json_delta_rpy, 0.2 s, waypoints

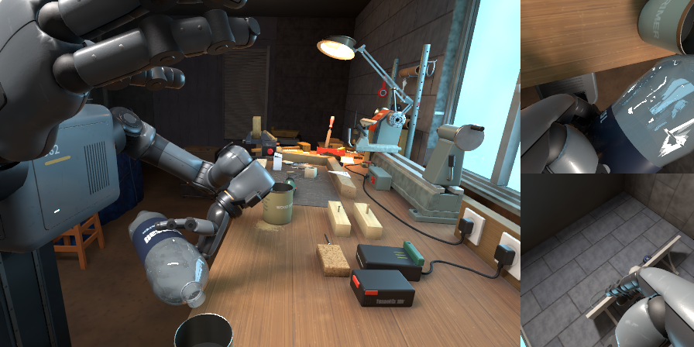R 469 -308 462, 75 65 15, 53 -72 44, 96, tips 17 -13 122, 29 106 124, 6 107 125, -18 107 121. L 325 -57 135, -86 -51 -1, -3 3 100, 80, tips 15 -3 124, 28 -100 125, 6 -98 125, -17 -99 121. Camera 544 -523 428, -9 96 -27, 99 10 4

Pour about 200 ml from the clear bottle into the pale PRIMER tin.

{"right": {"position": {"x": -0.5, "y": 0.2, "z": 0.3}}, "left": {"position": {"x": 3.1, "y": 4.6, "z": 4.4}, "rotation": {"roll": -0.7, "pitch": -0.3, "yaw": 0.7}, "grip": 0.68, "thumb": {"thumb_x": 2.9, "thumb_y": -25.7, "thumb_z": -0.7}, "index": {"index_x": -1.0, "index_y": 14.0, "index_z": 2.8}, "middle": {"middle_x": 0.0, "middle_y": 12.1, "middle_z": 0.0}, "ring": {"ring_x": 0.1, "ring_y": 3.9, "ring_z": 0.6}}}
